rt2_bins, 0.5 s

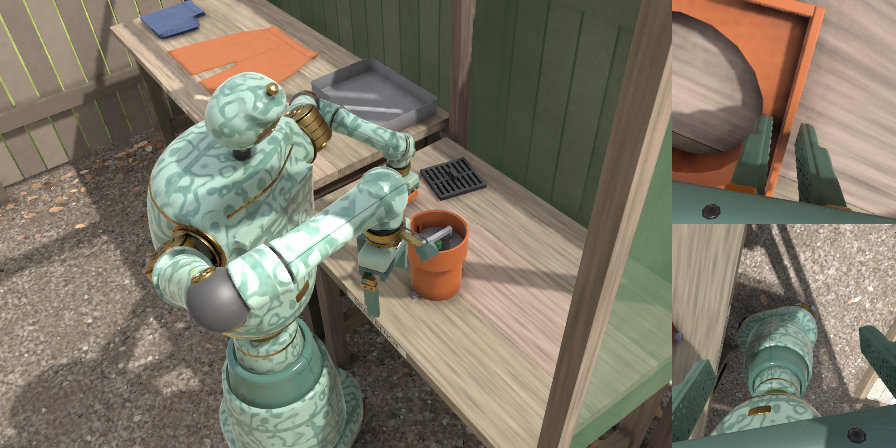R 442 -131 436, 0 0 -100, 0 -100 0, 110. L 191 491 47, -1 0 -100, 96 -28 -1, 20. Base. Camera 766 -787 1250, -40 63 -67, 89 45 -10

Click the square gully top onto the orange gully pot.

0 128 128 128 128 128 128 0 128 128 137 128 128 128 254 128 128 128
